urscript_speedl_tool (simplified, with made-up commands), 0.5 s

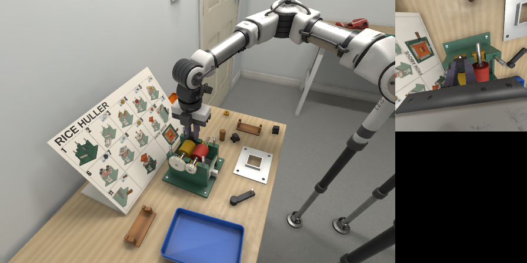R -28 481 485, 1 100 2, 91 0 -42, 17. Base. Camera 614, -2 69 72, 100 2 0

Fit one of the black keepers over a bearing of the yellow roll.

speedl(in_tool([0.000, 0.000, 0.000, 0.00, 0.00, 0.00]), a=5)
rq_move(181)
set_base([0.000, 0.000, 0.000])
